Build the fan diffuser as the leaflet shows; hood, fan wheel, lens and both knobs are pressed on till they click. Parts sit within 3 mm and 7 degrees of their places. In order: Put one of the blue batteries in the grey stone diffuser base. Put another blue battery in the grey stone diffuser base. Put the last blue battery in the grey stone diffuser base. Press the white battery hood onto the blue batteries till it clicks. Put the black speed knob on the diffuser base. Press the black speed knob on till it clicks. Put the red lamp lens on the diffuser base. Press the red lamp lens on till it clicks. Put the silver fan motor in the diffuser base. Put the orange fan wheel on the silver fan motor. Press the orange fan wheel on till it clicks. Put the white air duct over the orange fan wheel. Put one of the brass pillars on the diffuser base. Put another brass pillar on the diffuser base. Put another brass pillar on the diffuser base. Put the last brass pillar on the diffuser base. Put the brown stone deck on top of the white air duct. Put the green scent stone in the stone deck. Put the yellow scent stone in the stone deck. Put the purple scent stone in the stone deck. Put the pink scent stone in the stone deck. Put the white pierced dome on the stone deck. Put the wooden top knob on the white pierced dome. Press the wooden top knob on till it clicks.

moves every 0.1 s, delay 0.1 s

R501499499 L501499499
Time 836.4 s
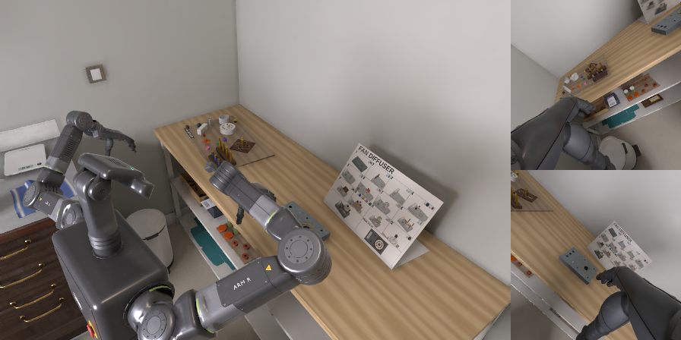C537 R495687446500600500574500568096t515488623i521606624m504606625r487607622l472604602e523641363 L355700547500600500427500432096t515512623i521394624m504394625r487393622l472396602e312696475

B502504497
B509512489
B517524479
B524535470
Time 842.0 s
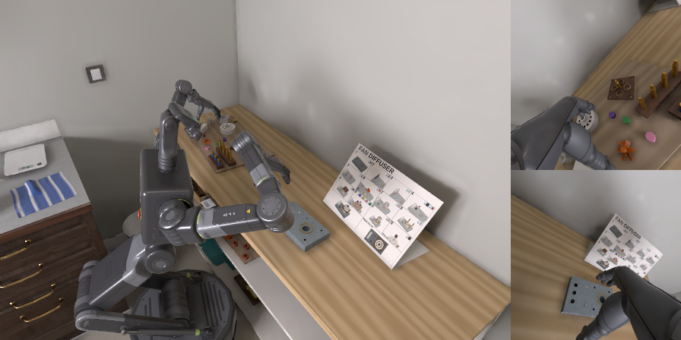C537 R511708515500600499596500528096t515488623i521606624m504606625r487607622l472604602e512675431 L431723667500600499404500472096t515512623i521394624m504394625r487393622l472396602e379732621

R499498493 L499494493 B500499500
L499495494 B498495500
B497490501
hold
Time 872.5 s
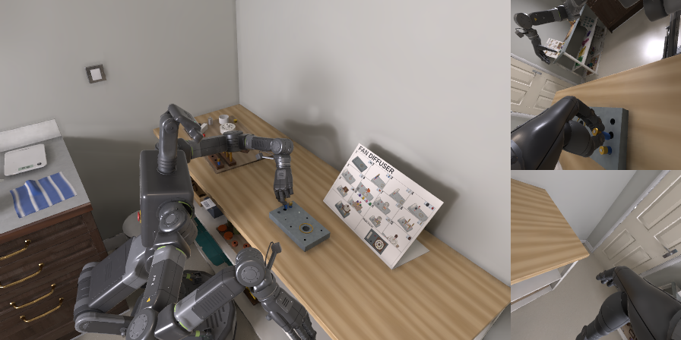C537 R519714367500600500587500451096t515488623i521606624m504606625r487607622l472604602e433707360 L525738519523597494523500597004t515465624i524450625m505443626r490457555l478458551e470713595

hold
hold
hold
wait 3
L497502502497501498500
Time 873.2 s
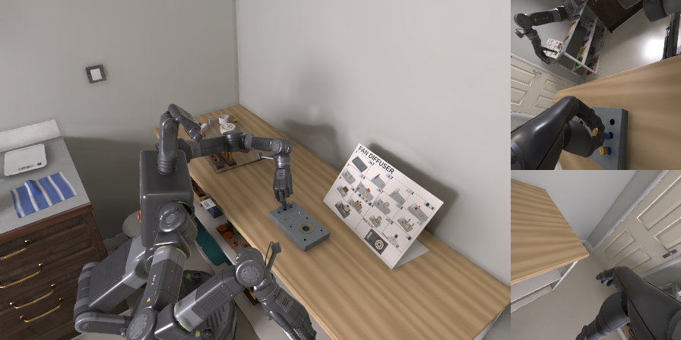C537 R519714367500600500587500451096t515488623i521606624m504606625r487607622l472604602e433707360 L524738519523597494523500597004t515465624i524450625m506443626r490457555l478458551e470713595

L496505502494501496500
L497505502t498491497
L498503501
L497501501
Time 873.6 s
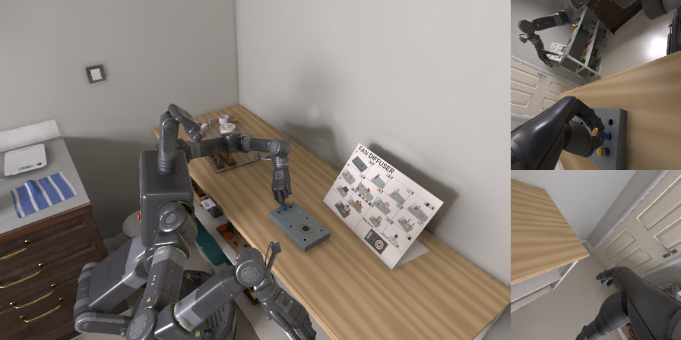C537 R519714367500600500587500451096t515488623i521606624m504606625r487607622l472604602e433707360 L524740519526596489524505597004t515465624i524450625m506443626r490457555l478458551e467717598

L496501501t498493498i499500500
L499499501501500504500t498494498i500499500m500507496
L503499500502500509500
L506499499503500512500r500500501
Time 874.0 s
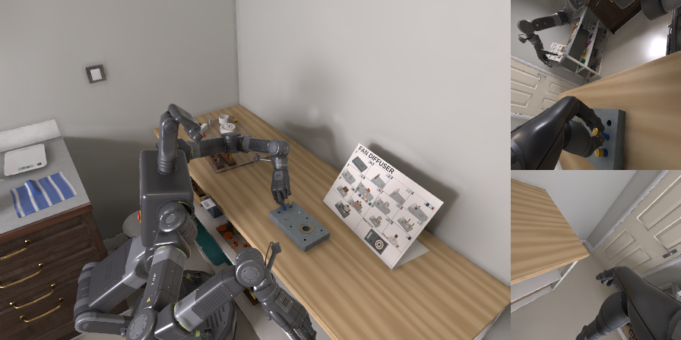C537 R519714367500600500587500451096t515488623i521606624m504606625r487607622l472604602e433707360 L523741519524596490524504597004t514466624i523450625m506443625r490457555l478458551e467717597

L506500498503500512500m500506497
L505501499503500510500
L504501499502500508500
L502500500
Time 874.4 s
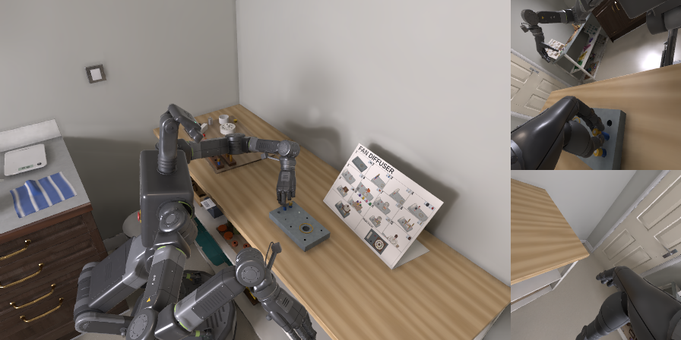C537 R519714367500600500587500451096t515488623i521606624m504606625r487607622l472604602e433707360 L525741519508599493523505597005t514466624i524449625m506443625r490457556l478458551e473714590

hold
hold
L499503501
L499507500
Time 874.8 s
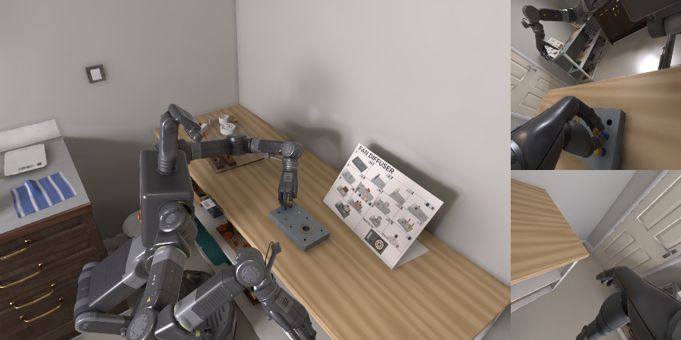C537 R519714367500600500587500451096t515488623i521606624m504606625r487607622l472604602e433707360 L526742518504600494523505597005t514466624i524449625m506443625r490457556l478458551e474714589

L499508500
L499506501500500500500
L499505501
L499504501
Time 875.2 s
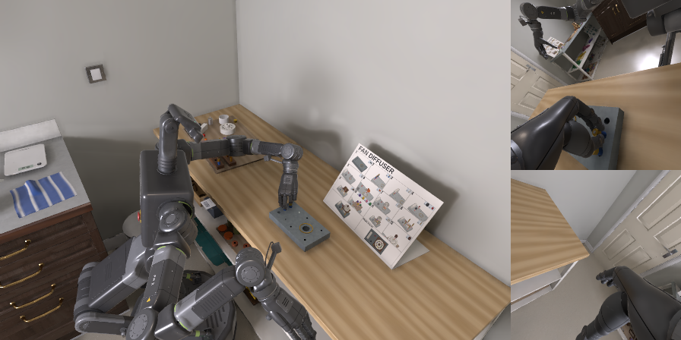C537 R519714367500600500587500451096t515488623i521606624m504606625r487607622l472604602e433707360 L526745518504600494523505597005t514466624i524449625m506443625r490457556l478458551e473715589

hold
hold
Lt499495499m500505498
L499498500t500498500m500502499
Lt500501500i500499500m500499500
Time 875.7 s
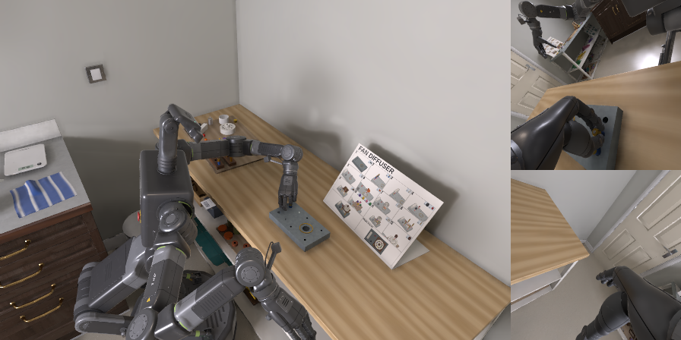C537 R519714367500600500587500451096t515488623i521606624m504606625r487607622l472604602e433707360 L526746518504600494523505597005t514466624i524449625m506443625r490457556l478458551e473716589

Lt500501500i500498500
Lt500502500i500497500m500498500
Lt500502500i500497500m500498500
L499497501t500506500i500492501m500494500r500501501l500501501
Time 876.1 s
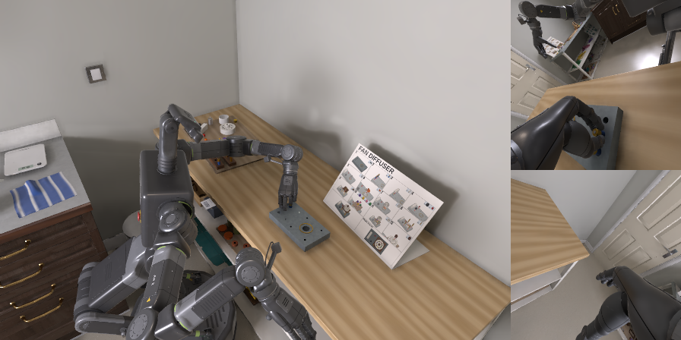C537 R519714367500600500587500451096t515488623i521606624m504606625r487607622l472604602e433707360 L526746518504600494523505597009t514468624i524447625m506441625r490457556l478458551e473716588

L499495501501500500500t501511500i500484501m500489500r500502504l500500503
L499487500503500502500t501512500i500483501m500488500r500501504l500501504
L497481501505500504500t501507500i500487500m500491500r500503504l501503504e507481494
L489479511504499503500t500502500r500501506l501502505
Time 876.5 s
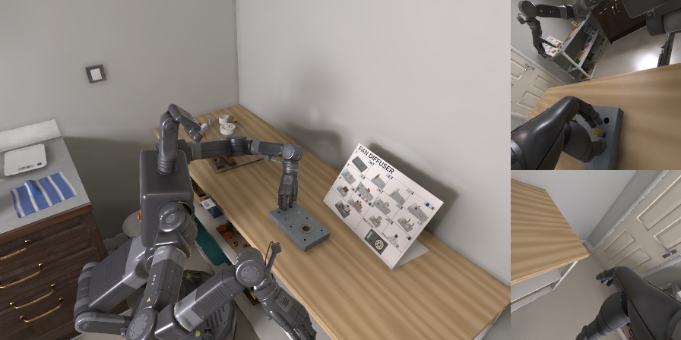C537 R519714367500600500587500451096t515488623i521606624m504606625r487607622l472604602e433707360 L526744518503600496523503597030t515477624i524433626m506431625r490459560l478459553e474714588

L479483524502498501500l500500503
L469488537500497500500l500500503
L461494544500497500500
L458498547500497500500r500500501e460504545
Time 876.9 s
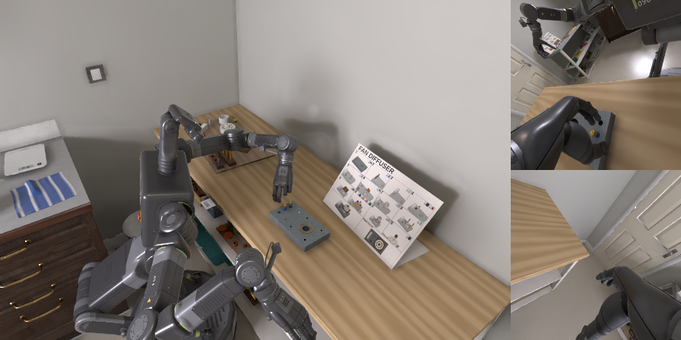C537 R519714367500600500587500451096t515488623i521606624m504606625r487607622l472604602e433707360 L518737527500600500521500598038t515480624i524427625m506427625r490460565l478460558e469711596

L459499546500497500500e456502542
L459498546500497501500e454501538
L458499547500497501500e450501535
L459499547500497501500e447499532
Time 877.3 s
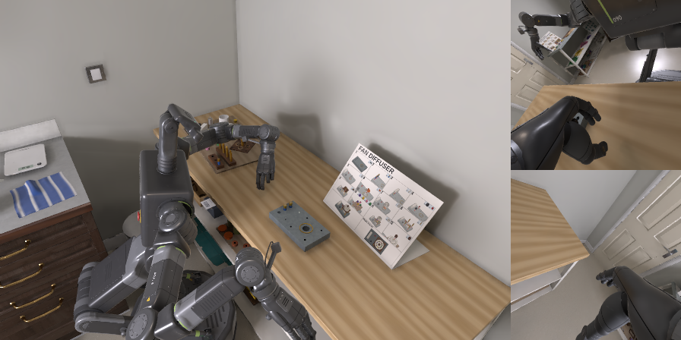C537 R519714367500600500587500451096t515488623i521606624m504606625r487607622l472604602e433707360 L501736547501600500516500599038t515480624i524427625m506427625r490460566l478461559e450712615

L458498548500497501500e444496528
L458498547500497500500e441495523
L459498546500497500500e440492518
L458499548500497501500e438489514
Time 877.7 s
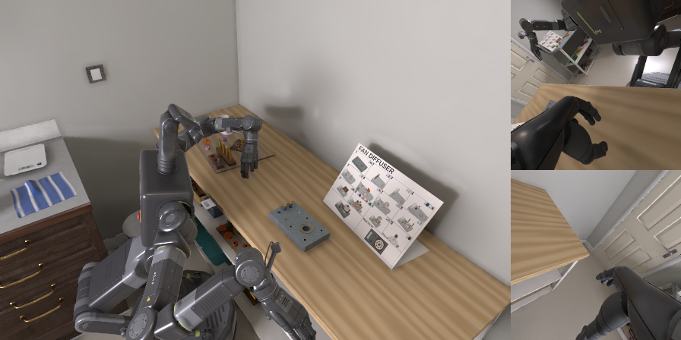C537 R519714367500600500587500451096t515488623i521606624m504606625r487607622l472604602e433707360 L483736566501600500512500599038t515480624i524427625m506427625r490460566l478461559e427711626

L459499548500497501500e438486509
L459498547500497501500
L460498546500497500500
L461499545500497500500
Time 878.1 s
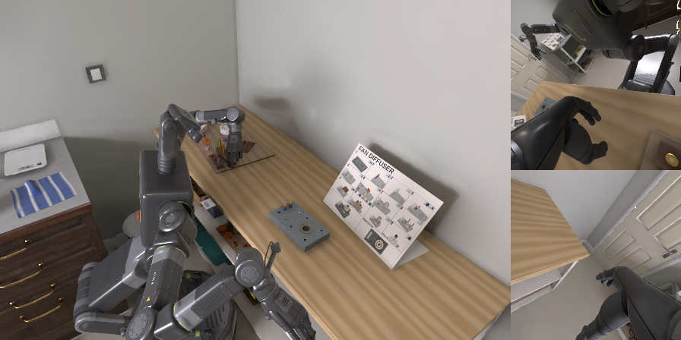C537 R518714367500600500587500451096t515488623i521606624m504606625r487607622l472604602e433707360 L465735586501600500507500600038t515480624i524427625m506427625r490460566l478461559e400705630

L463500542500498501500
L474506531500498501500
L486511518
L495509507
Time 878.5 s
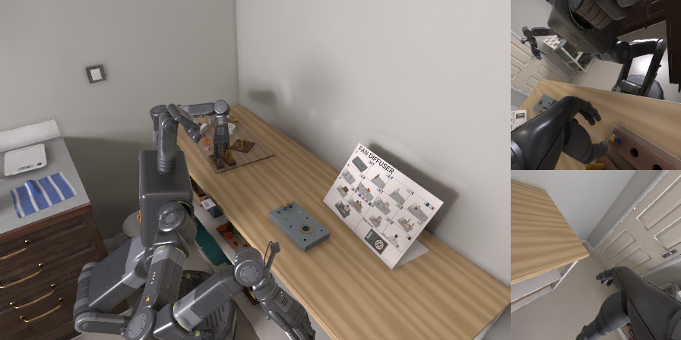C537 R518714367500600500587500451096t515488623i521606624m504606625r487607622l472604602e433707360 L450736602501600499503501600038t515480624i524427625m506427625r490460566l478461559e380697627

hold
hold
hold
L501500500
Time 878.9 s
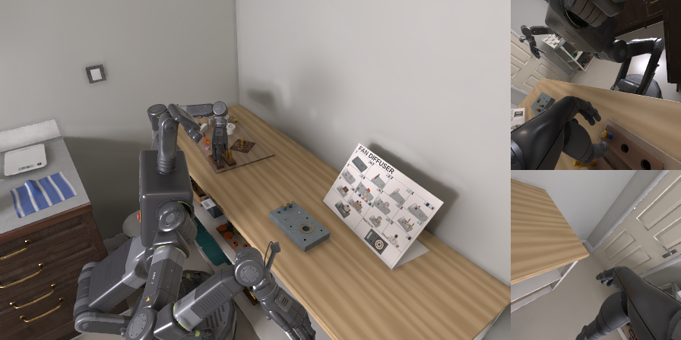C537 R518714367500600500587500451096t515488623i521606624m504606625r487607622l472604602e433707360 L449738604500600500503500600038t515480624i524427625m506427625r490460566l478461559e378697626

hold
L502501499
L503500499
L502500500
hold
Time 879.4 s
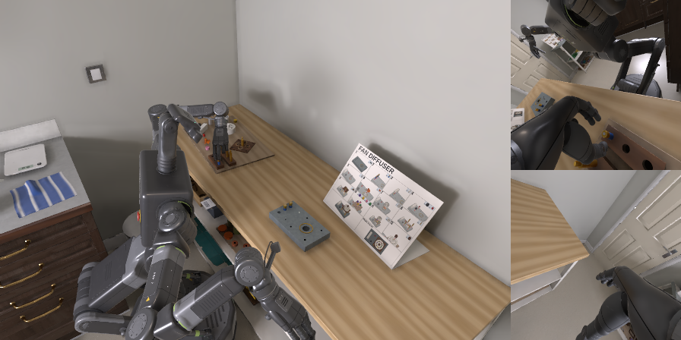C537 R518714367500600500587500451096t515488623i521606624m504606625r487607622l472604602e433707360 L450739604500600500503500600038t515480624i524427625m506427625r490460566l478461559e379697627

hold
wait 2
Le500504501
hold
hold
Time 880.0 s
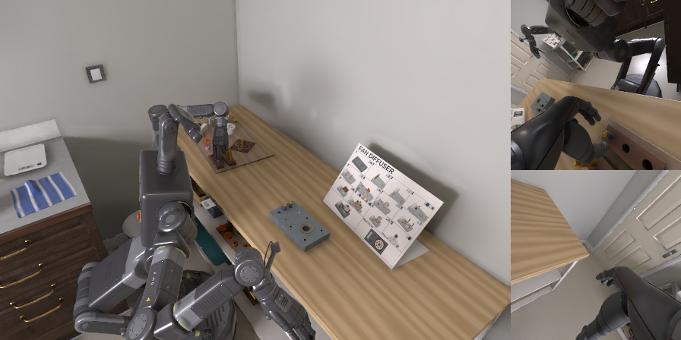C537 R518714367500600500587500451096t515488623i521606624m504606625r487607622l472604602e433707360 L450739604500600500503500600038t515480624i524427625m506427625r490460566l478461559e379698627

Le500502501
hold
hold
hold
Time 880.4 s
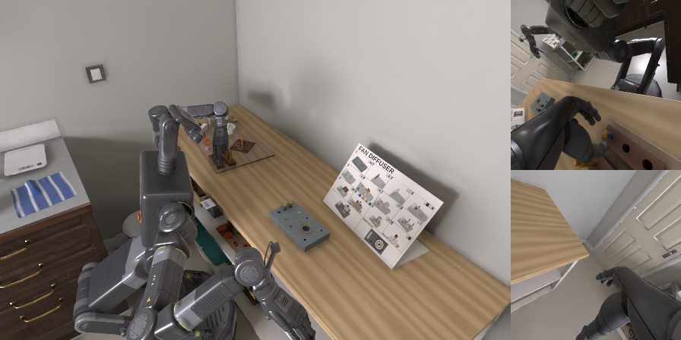C537 R518714367500600500587500451096t515488623i521606624m504606625r487607622l472604602e434708360 L450739604500600500503500600038t515480624i524427625m506427625r490460566l478461559e379699627

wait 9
L500499500
hold
hold
hold
L499508501t500495500i500505500m500505500
L498516502
L498517502t500495500i500505500m500505500
L500512501t500496500i500505500m500505500
